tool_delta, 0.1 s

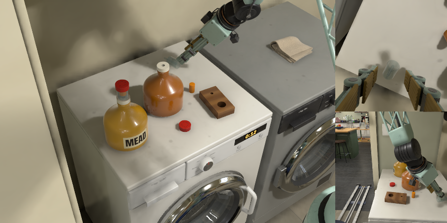R 76 936 1304, -53 80 29, -46 2 -89, 62. Camera 1020, 0 69 72, 100 0 0

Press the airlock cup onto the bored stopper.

R495505511509503514500
